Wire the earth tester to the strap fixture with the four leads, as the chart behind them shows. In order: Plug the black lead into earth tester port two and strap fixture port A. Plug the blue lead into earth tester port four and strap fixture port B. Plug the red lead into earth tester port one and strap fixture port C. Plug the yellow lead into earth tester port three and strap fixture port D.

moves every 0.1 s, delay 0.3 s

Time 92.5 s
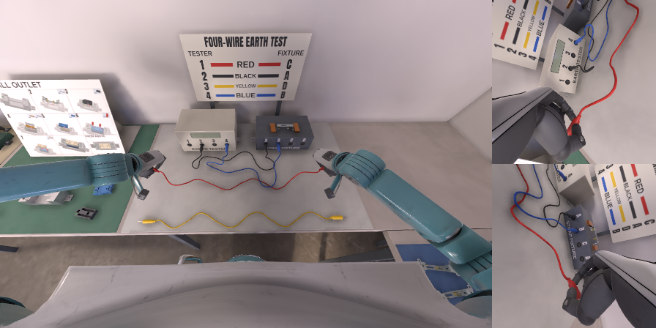C556 R571626333539590518450504587002t518534606i518557608m507545562e615588252 L419626331462591516450495413002t517466606i519443608m506455562e373548262 E499556

R482497518499481499500 L517497519498519500500
R482499518499481500500 L517499519498519500500
R482501518498482500500 L517501518498518500500t501495498
R483503518499482499500i501495497 L517503518498518500500t501496498e515488524
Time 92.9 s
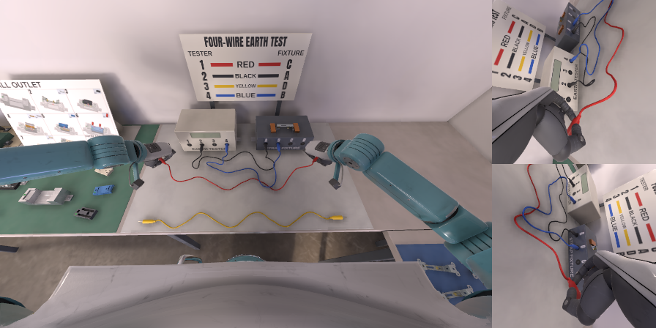C556 R564623341534590527428507569002t518534606i518557608m507545562e614585260 L427624339467592523429492430002t517466606i519443608m506455562e376545268 E499556

R483506518499481499500 L516506518498519500500e518488526
R484509517499481500500 L515508518499519501500
R486512516499481499500t500505498i501494497 L513512517499519501500t500495498i501505497e520498523
R488515515499481499500t500506497i501493496 L510515516498518501500t500496498i501504497e518510518
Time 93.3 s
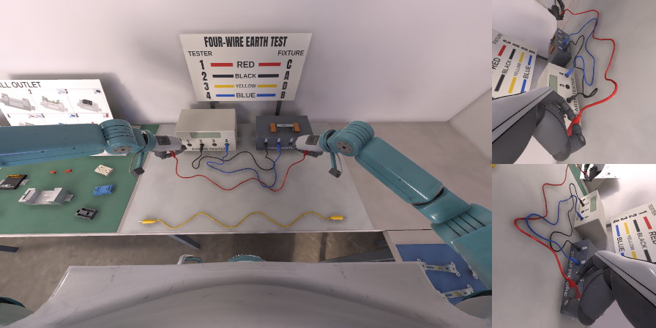C556 R556625349527590533412509547002t518534606i518557608m507545562e610583269 L434625347474592528413490452002t518466606i519443608m506455562e382541278 E499556

R491518513498481499500t501507497 L508519513498518500500t500495498i501505497e514522511
R494520510499482499500t501508496i502492495 L506521510498519500500t500494498i501506497e513529507
R497519507499483499500t501509496i502491495 L504519507499517500500t500493497i501507496e511527504
R499515505500486500500 L503516504499514500500t501492497i501508496e510522503
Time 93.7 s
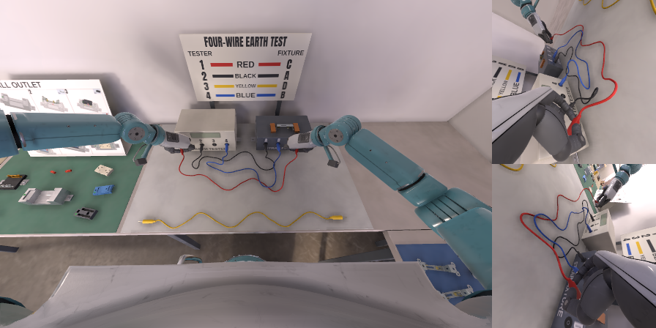C556 R550631355518591537403511521002t518534606i518557608m507545562e605583276 L439631354481593532403488477002t518466606i519443608m506455562e390545286 E499556

R499510503500491500500t501505498i501493496 L501511502500510500500t501491496i502509495e507514502
R500506501500495500500t500503499i500496498 L500506501500505500500t501492496i502508495
L500502501500502500500t500496498i501505497
R501501500 L500501500
